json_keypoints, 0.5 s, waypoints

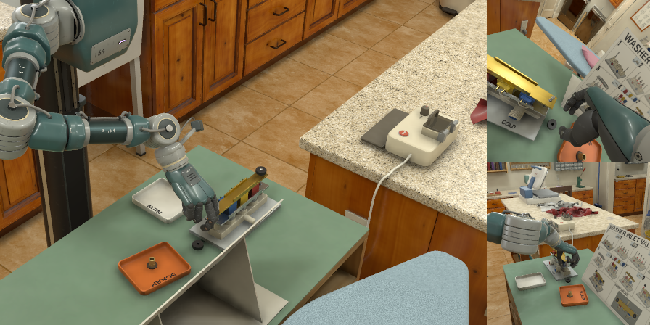R 524 -149 939, 0 0 -100, 100 -6 0, 31, tips 15 24 124, 24 69 125, 7 70 125, -10 41 66, -21 39 59. Base. Camera 1312 -1154 2045, -45 67 -59, 81 59 5
{"arm": {"points": [524.5, -149.5, 1059.3, 498.9, -147.9, 939.4, 549.6, -151.0, 939.3], "thumb": [14.9, 24.0, 124.0], "index": [23.7, 69.3, 125.0], "middle": [6.7, 70.2, 125.3], "ring": [-9.9, 40.7, 65.8], "little": [-21.5, 39.2, 59.3]}, "base": [0.0, 0.0, 0.000]}

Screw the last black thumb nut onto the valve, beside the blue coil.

{"arm": {"points": [524.3, -150.7, 1010.3, 498.1, -149.4, 890.5, 549.3, -149.7, 890.2], "thumb": [15.1, 24.1, 124.0], "index": [23.6, 69.4, 125.0], "middle": [6.7, 70.1, 125.3], "ring": [-9.9, 40.7, 65.9], "little": [-20.8, 39.3, 58.8]}}
